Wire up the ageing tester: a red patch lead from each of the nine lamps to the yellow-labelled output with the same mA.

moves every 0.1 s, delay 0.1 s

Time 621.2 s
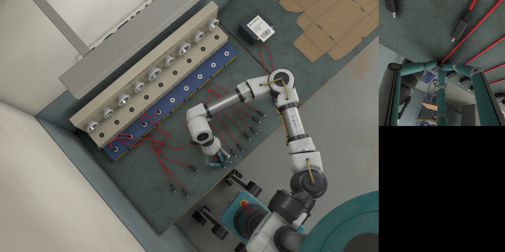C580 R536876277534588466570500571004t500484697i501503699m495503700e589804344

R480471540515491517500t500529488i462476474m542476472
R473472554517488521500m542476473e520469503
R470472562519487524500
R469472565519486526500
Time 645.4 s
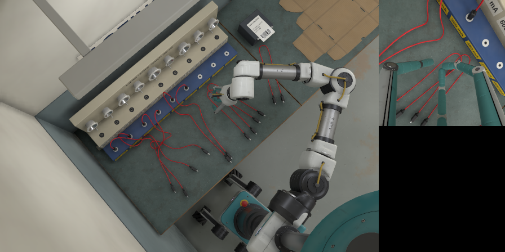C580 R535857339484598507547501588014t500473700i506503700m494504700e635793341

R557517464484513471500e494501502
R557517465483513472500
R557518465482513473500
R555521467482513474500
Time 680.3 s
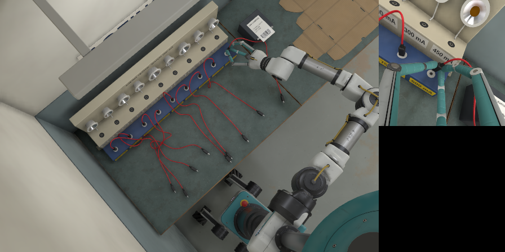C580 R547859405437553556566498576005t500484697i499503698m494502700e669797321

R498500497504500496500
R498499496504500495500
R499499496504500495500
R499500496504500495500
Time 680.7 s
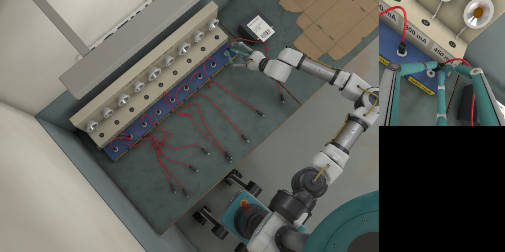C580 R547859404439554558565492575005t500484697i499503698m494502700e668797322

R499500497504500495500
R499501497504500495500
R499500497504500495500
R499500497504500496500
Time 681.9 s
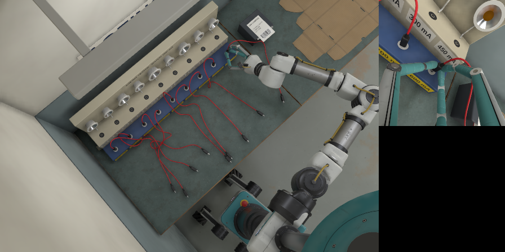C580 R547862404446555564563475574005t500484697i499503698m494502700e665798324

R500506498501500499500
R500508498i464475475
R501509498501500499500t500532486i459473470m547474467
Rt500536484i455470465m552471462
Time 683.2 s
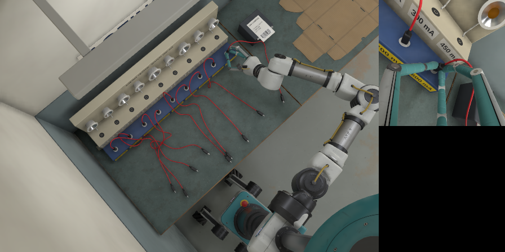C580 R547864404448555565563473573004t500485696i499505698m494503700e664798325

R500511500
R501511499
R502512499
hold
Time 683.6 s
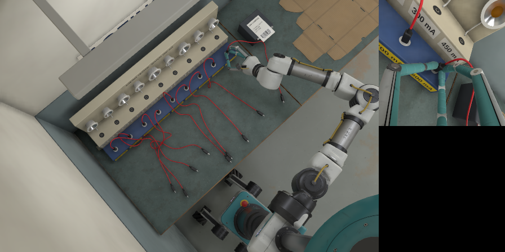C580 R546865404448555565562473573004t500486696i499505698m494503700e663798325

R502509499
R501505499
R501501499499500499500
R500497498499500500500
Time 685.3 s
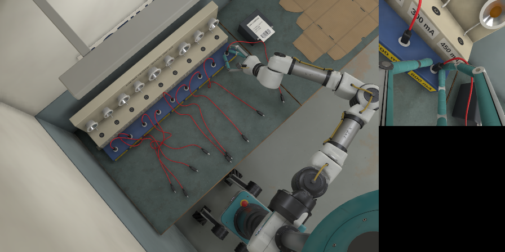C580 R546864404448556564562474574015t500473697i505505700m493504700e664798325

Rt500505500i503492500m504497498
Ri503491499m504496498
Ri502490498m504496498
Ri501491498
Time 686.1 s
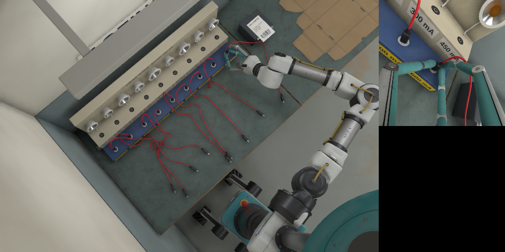C580 R547864404448557564563474574010t500479697i507503700m496502699e664798325

R518472479481503498500
R522466475475503495500i495504499m497502501
R525468472472504491500t500499500i495509500m497503502
R529474469470505488500t500496502i497507501
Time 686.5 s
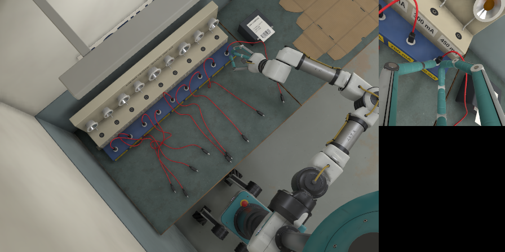C580 R554856396454573550566490575009t500480697i505503699m494503699e668796322

R535486466472509484500t500495502i500501500
R541497464474512481500t500496502
R544506464476514479500i500499500
R547510465476515478500t500499500
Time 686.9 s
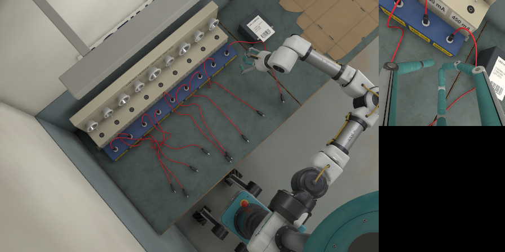C580 R567855384473592529573500568013t500474699i506504699m494503700e666796323

R548512467475515479500t500499500
R548514467475515480500
R549515468474515481500
R549515468474515482500
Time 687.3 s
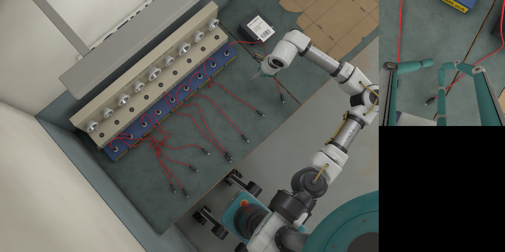C580 R584860371497600503584501555014t500474699i506504700m494503700e664796325

R550517469473515483500
R549518469472515484500
R548522470473514486500
R545525472475513488500
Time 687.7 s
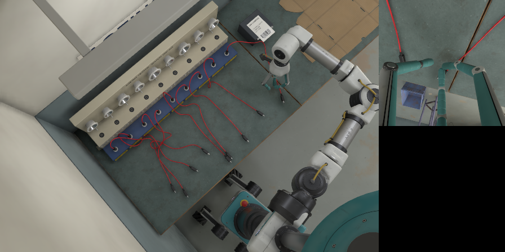C580 R601866359512595471592500540014t500474699i506504700m494503700e664796325

R537523477479511491500
R529519482484508493500
R517512489490505496500
hold
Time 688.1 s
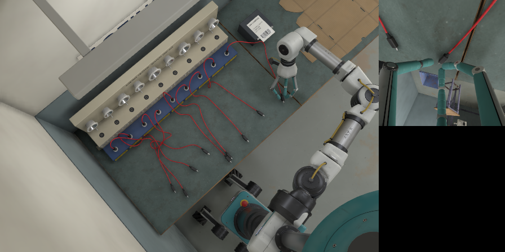C580 R612873351516586451595500530014t500474699i506504700m494503700e665797325

hold
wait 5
R500499499
hold
hold
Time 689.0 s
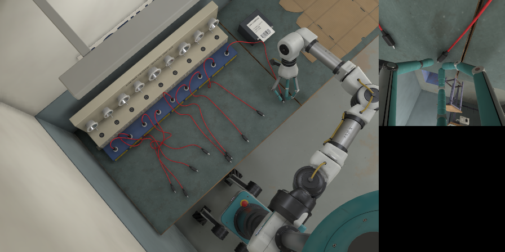C580 R613873351516585450596500529014t500474699i506504700m494503700e665797325

R500504504
R499510508500501500500
R499514508
R499514505
R500509501
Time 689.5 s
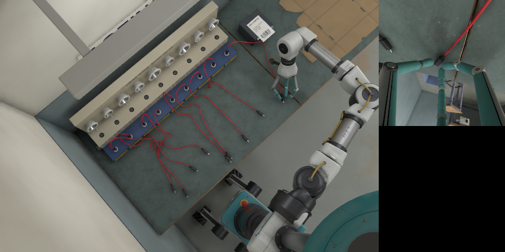C580 R612877353515585449596500529014t500474699i506504700m494503700e663798326

R500504500
hold
Ri503500501
R500500498i505500502
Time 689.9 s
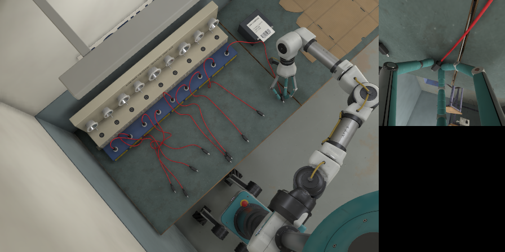C580 R612878354515585449596500529013t500474699i504503699m493503700e662799326

Ri507500503
Rt500505500i498498501m505498499
hold
Rt500505500
Rt500505500m505499499
Rt500505500
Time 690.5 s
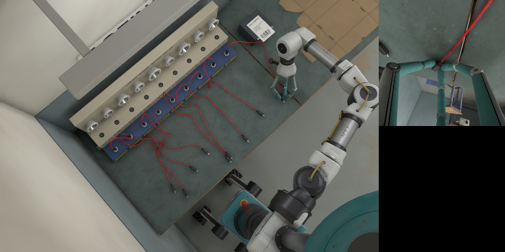C580 R612878354515585449596500529009t500478700i503503699m493502701e662799326

Rt500516495i481487490m523488489
R501495497502500501500t500532486i461476474m542477473
R500485497505500502500t500545477i448469458m556469457
R490473499510498503500t500540480i451471462m552472461
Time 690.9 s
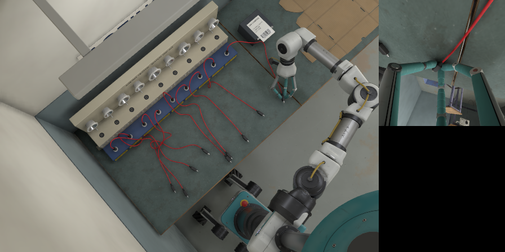C580 R612878354515586451596500529004t500483697i500503698m494502700e663798325

R473465502515495505500t500531487i460474472m545476470
R455462506519491507500t500527489i464475475m542477473
R441459509521488509500
R434457511523487510500
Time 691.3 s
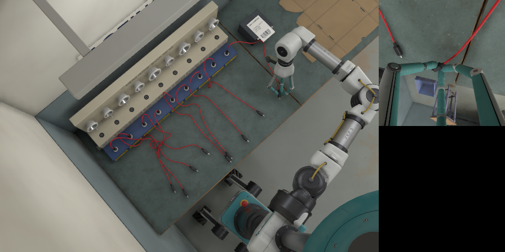C580 R600867357512594469593500536005t500483697i500503698m494502700e664796325

R431456512523486511500
R430457513523486512500
R430459513523486514500
R429463513523486515500
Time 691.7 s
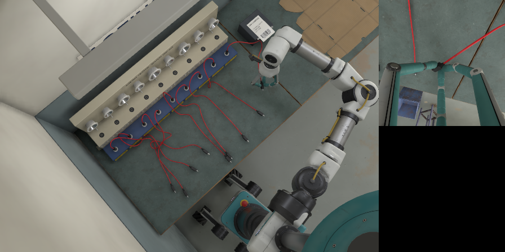C580 R577854364502600496586500551005t500483697i500503698m494502700e656797331

R428467514523485517500
R427474515523485518500e482498510
R426481516522484520500e486498507
R425486516522484521500t500530488i461474473m545476471
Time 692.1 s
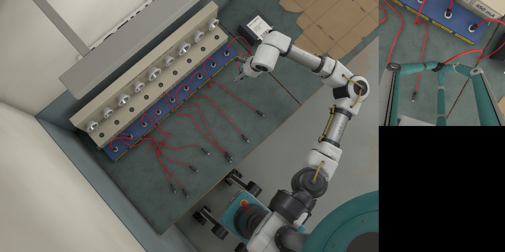C580 R552845372482596521576500565005t500483697i500503698m494502700e648796335

R424489517521484522500t500534485i457472467m549473465
R424492518521484523500t500539482i452469462m554471460
R425494520520485524500t500541481i451468460m556470457
R430500521519487525500t500540481
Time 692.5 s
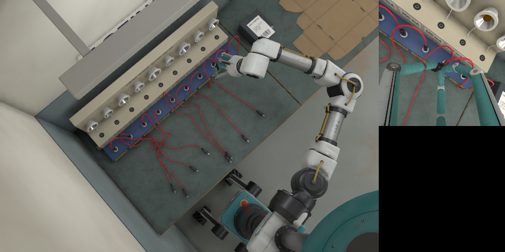C580 R525841380455582537563500577005t500484697i498503698m493501700e643798337

R439509524518491525500
R452515523516495523500
R465516519513498519500
R478512512509499514500
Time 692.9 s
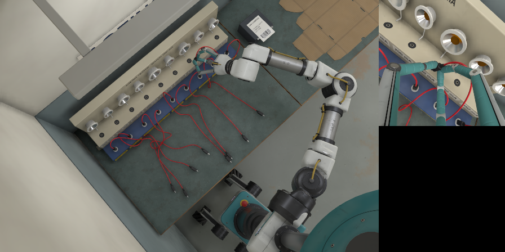C580 R506843389434560546557500582006t500484697i497503697m492501700e641802338

R489507506
Rt500534485i460472469m551475465
Rt500528489i467476476m544479472
hold
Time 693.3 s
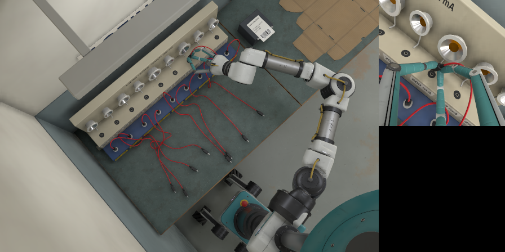C580 R503844391430553548557500582007t500484697i497503697m492501701e641804338

R500499498501500500500
hold
R500499498
hold
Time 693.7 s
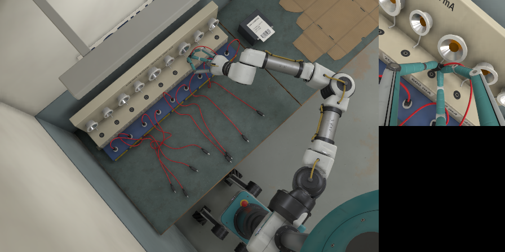C580 R503845391430553548557500582007t500484697i497503697m492501701e641804338

hold
R500499498501500499500
R499499498502500497500
R499499498503500496500
R498498498504500495500
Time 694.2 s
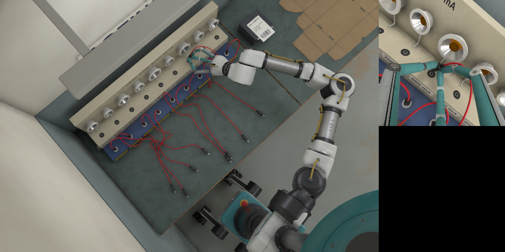C580 R503845391431554549557497582007t500484697i497503697m492501701e640804339

R499498498504500495500
R499498497504500495500
R499499497504500495500
R499499498504500495500
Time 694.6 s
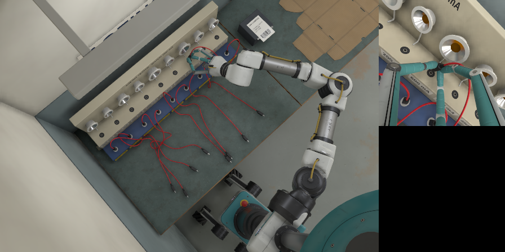C580 R502845391434555551556490582007t500484697i497503697m492501701e638804339

R499500498504500495500
R499499498504500495500
R499499497504500495500
R499499497504500495500
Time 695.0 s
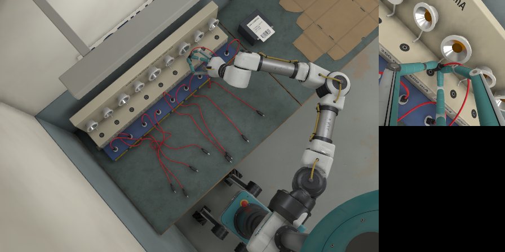C580 R502845391438557554555484582007t500484697i497503697m492501701e636804340

R499499497504500495500
R499499498504500495500e494497502
R499499497504500495500
R498499497505500495500
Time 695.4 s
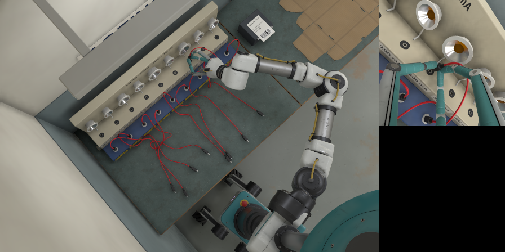C580 R502846390441558556554477581007t500484697i497503697m492501701e634803341

R499500497505500495500
R499500498504500495500
R499500498504501495500
R499500498504500495500
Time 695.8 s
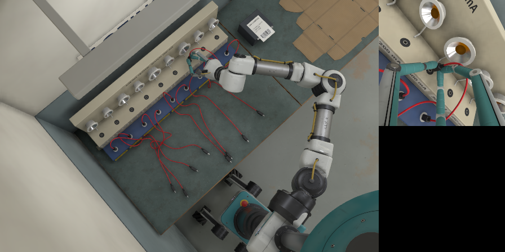C580 R502846390444558559553470579007t500484697i497503697m492501701e632803342

R499501497
R499502498502500498500
R500503498
R500505498
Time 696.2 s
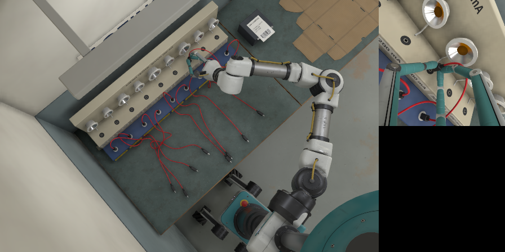C580 R502847390446559561552466579007t500484697i497503697m492501701e630803342

R500506498
R500507498501500499500
R500508498502500499500t500532486i463473471m549475467
R500509498t500536484i458470467m554473462
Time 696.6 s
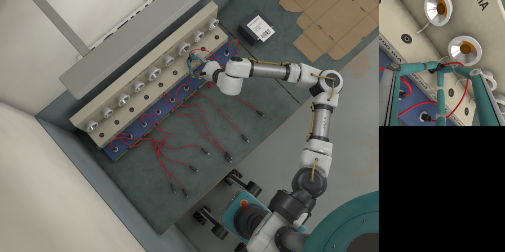C580 R502849390446558561552465578007t500484697i497504697m492501701e630804342

R500508498501500499500t500540480i454468461m558470456
Rt500540481
R500505499
hold
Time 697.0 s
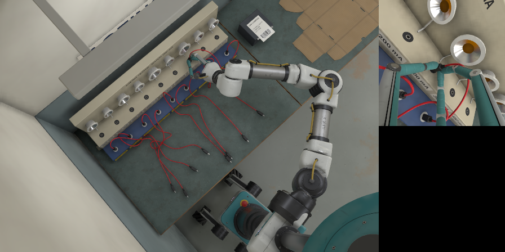C580 R502850390447558562552464578007t500485696i496504697m492502701e630804342

hold
R500505499500500498500
R499506498501500497500
R499502498500500498500
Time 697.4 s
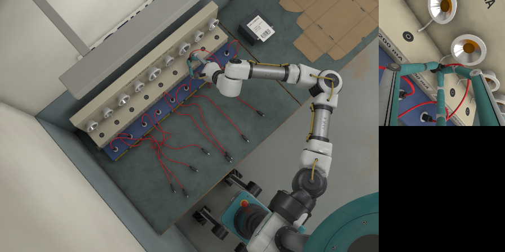C580 R502850390447558562551463578007t500485696i496505697m492502701e629804342

R499498498
R499497498499500500500
hold
hold
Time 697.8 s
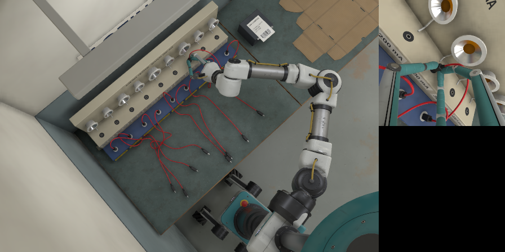C580 R502850390448559562551463578007t500485696i496504697m492501701e629804342

Rt500508497i482483488m531485484
Rt500490500i510499502m502501499
Rt500487500
Rt500489500i507500502
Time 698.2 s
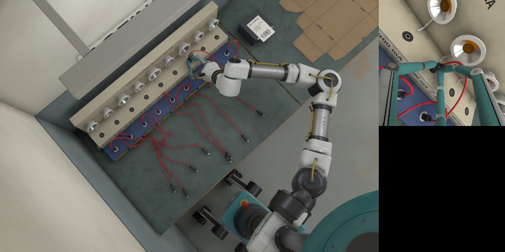C580 R502850390448559562551463578012t500476696i502505698m492502700e629804342

Rt500498501i504498501
Rt500505501i505496502
Rt500507501i507493502m502500500
Ri508491501m502500499
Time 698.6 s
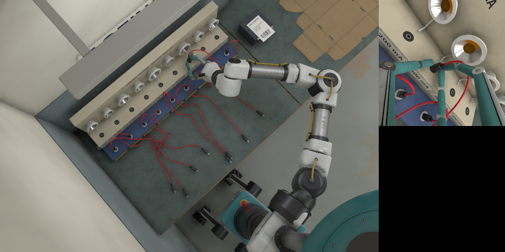C580 R502850390448559562551463578013t500477697i505505700m493503700e629804342

Ri507489499
Ri506489498m501501499
Ri505489498m500501500
R498497497t500501499i504490497
Rt500502499i503490498
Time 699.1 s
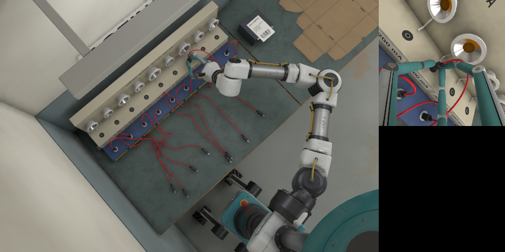C580 R502850391448559562551463578011t500478697i507503699m494504699e629804342

Rt500503499i502491498
R501493494497500501500t500504499i501491499
R506487490492501501500t500504500i500492501
R512479486485502500500t500504500i499492501
R517471481478503498500
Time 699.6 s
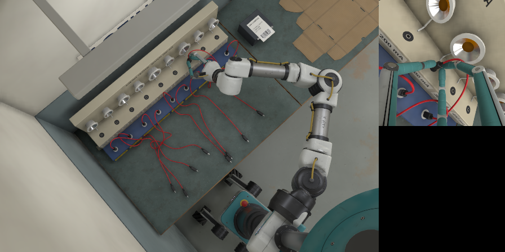C580 R504848389448563558553470579010t500481697i508502701m494504699e630803342

R520469477472504496500t500497500i497502498
R521469474469504493500t500495501i498507498
R521478463470504490500t500494502i500506499
R521492447474504486500t500496502
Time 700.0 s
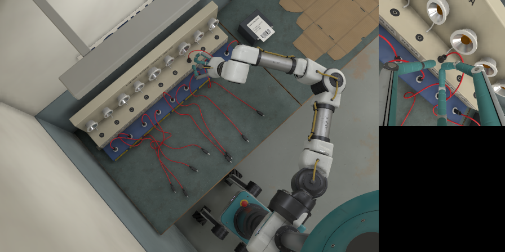C580 R510840379455581537556493583012t500477698i505504699m494504700e630799342

R521508435479505483500t500497502i500500501e483494504
R521518427483505481500t500498501e480496504
R521522426485505480500e477498504
R521524426485505480500t500499500
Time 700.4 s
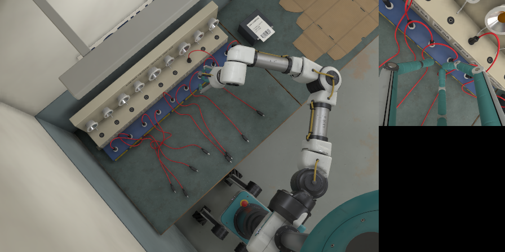C580 R518846356473594520560500580014t500474700i506504700m494504700e624797344

R521526426485505480500
R521527426485505480500
R521527427485505480500
R521527427485505481500
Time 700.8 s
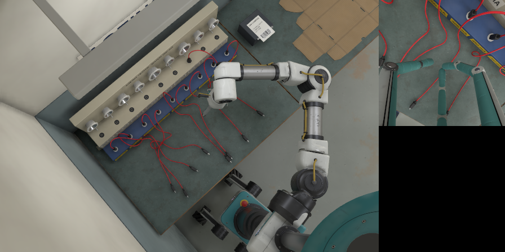C580 R526855331495600504564500577015t500473700i506504700m494504700e614800345

R521527427484506481500
R521528427484506482500e476517500
R521529429484505482500e477520499
R520528434485505484500
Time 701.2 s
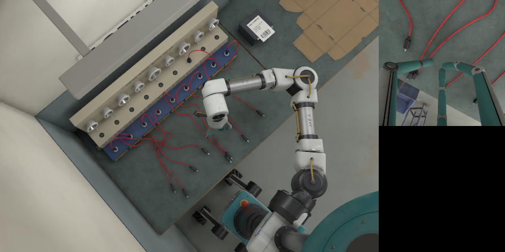C580 R534864306515598486569500572015t500473700i506504700m494504700e605805345

R517525443487504486500
R514521455489503489500
R509514468492502493500
R505508482
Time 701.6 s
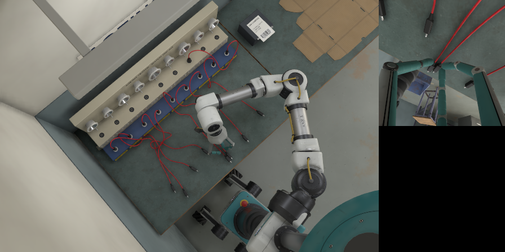C580 R539872289527592472572500570015t500473700i506504700m494504700e600812344

hold
hold
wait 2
R500500500502501501500
R499502500504502503500
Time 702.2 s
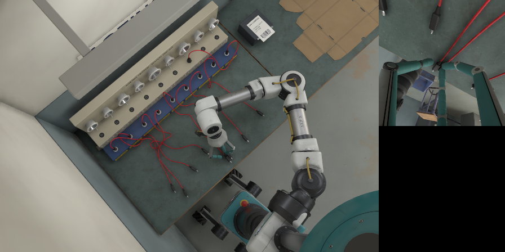C580 R539873287528591470572501569015t500473700i506504700m494504700e600813344

R499504501506502505500
R498505501507502506500
R498505501507502506500
R498505501507502506500
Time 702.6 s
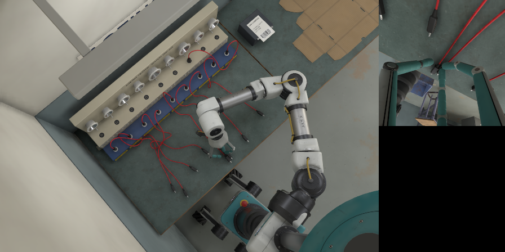C580 R539874288523594476574500568015t500473700i506504700m494504700e602813344

R500505500506502505500
R501505499505502505500
R501506498504502504500
R500505496504501503500
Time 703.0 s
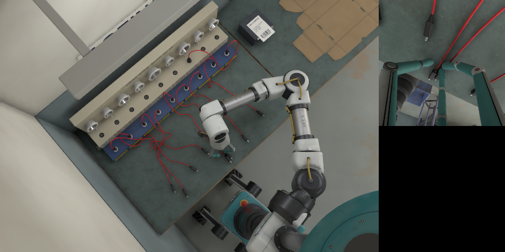C580 R538877289516597482575500566015t500473700i506504700m494504700e604812345

R496504494
R491502490501500500500
R486501487499500499500m501501500
R485500486497500498500
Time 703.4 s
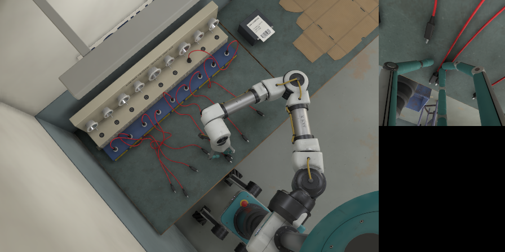C580 R536878287515598484576499566014t500473700i506504700m494504699e600813344

R489497489496498496500i500498499
R494494494494496495500i501497499m501500499
R498491497494494494500
R500490499493493494500i499500500
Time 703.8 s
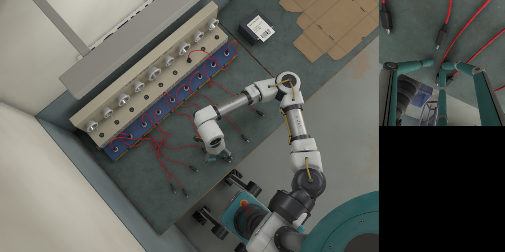C580 R533877284520596479574499567014t500473700i506502699m495505699e594814344

R503490498493492493500i499501500
R505492496493491493500
R509494494494490493500
R512496493494489493500e494499499
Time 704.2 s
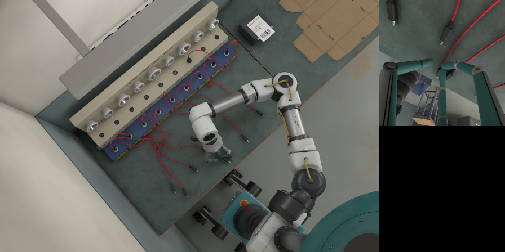C580 R535874283529592474567500574014t500473700i506503699m495505699e591815343

R514497492495489492500e492495499
R514498491495489492500e491490500
R513498491495490493500e491490500
R511498492496491494500e493492500
